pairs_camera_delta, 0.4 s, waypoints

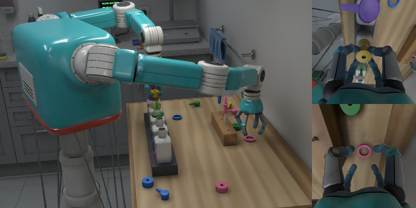R 352 94 1488, 5 92 38, 77 21 -60, 60, tips 0 -37 123, 36 0 123, 0 37 123, -36 0 123. L -4 -46 1517, 5 92 38, 57 -34 75, 29, tips 0 21 122, 22 0 122, 0 -22 122, -21 0 122. Base. Camera 730, -5 -92 -38

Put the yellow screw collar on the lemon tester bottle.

R: position x=+0 y=+0 z=+0 grip=+1 thumb thumb_x=+0 thumb_y=+0 thumb_z=+0 index index_x=+0 index_y=+0 index_z=+0 middle middle_x=+0 middle_y=+0 middle_z=+0 ring ring_x=+0 ring_y=+0 ring_z=+0 | L: position x=+0 y=+6 z=+2 grip=-15 thumb thumb_x=+0 thumb_y=-14 thumb_z=-7 index index_x=-21 index_y=-1 index_z=-11 middle middle_x=+0 middle_y=+21 middle_z=-10 ring ring_x=+21 ring_y=-1 ring_z=-11 | base forward=+0 left=+0 turn_left=+0.0
